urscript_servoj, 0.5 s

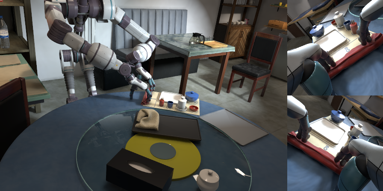R joints 105 11 -116 81 74 -25 28, 716 202 26, -8 6 -99, 57 82 1, 95, tips 21 0 153, 30 115 155, 6 115 154. L joints 44 55 -48 122 13 -90 97, 592 306 26, 7 -5 -100, -74 -68 -2, 94, tips 21 0 153, 30 -115 155, 6 -114 155. Torso joints 483. Base. Camera 2048 -608 794, -76 48 -43, 49 86 9
servoj([1.8392, 0.2000, -2.0253, 1.4055, 1.2933, -0.4361, 0.4953]) # right
rq_move(51) # right
set_thumb([0.021, 0.000, 0.153]) # right
set_index([0.030, 0.115, 0.155]) # right
set_middle([0.006, 0.115, 0.154]) # right
servoj([0.7718, 0.9659, -0.8461, 2.1299, 0.2330, -1.5636, 1.6964]) # left
rq_move(54) # left
set_thumb([0.021, 0.000, 0.153]) # left
set_index([0.030, -0.115, 0.155]) # left
set_middle([0.006, -0.114, 0.155]) # left
set_torso([0.483])
set_base([0.000, 0.000, 0.0000])

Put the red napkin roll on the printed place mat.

servoj([1.8271, 0.1650, -2.0170, 1.3413, 1.3681, -0.4452, 0.4205]) # right
rq_move(48) # right
set_middle([0.005, 0.118, 0.155]) # right
servoj([0.7760, 0.9760, -0.8338, 2.0936, 0.2624, -1.5242, 1.6782]) # left
rq_move(49) # left
set_thumb([0.021, -0.001, 0.153]) # left
set_middle([0.006, -0.117, 0.155]) # left
